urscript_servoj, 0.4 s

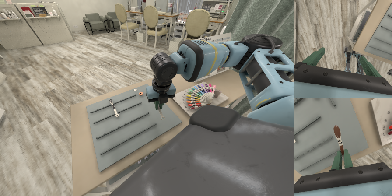R joints 133 63 -101 132 92 -87 91, 394 -269 116, 1 -3 -100, -39 -92 3, 9. L joints 145 59 -84 114 -67 108 -120, 423 287 301, 0 0 -100, 0 -100 0, 110. Torso joints 346. Base. Head -37 47. Camera 198 -48 486, 54 -41 -73, -61 -79 0
servoj([2.3138, 1.0976, -1.7689, 2.2972, 1.5996, -1.5225, 1.5954]) # right
rq_move(235) # right
servoj([2.5376, 1.0296, -1.4668, 1.9928, -1.1675, 1.8918, -2.0996]) # left
rq_move(0) # left
set_torso([0.346])
set_base([0.000, 0.000, 0.0000])
set_head([-0.6520, 0.8201])

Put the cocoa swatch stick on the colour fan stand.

servoj([2.3553, 1.4288, -1.7490, 2.3452, 1.5860, -1.6300, 1.5725]) # right
rq_move(255) # right
servoj([2.5387, 1.0288, -1.4666, 1.9921, -1.1671, 1.8933, -2.0995]) # left
set_torso([0.345])
set_base([0.000, 0.000, -0.0001])
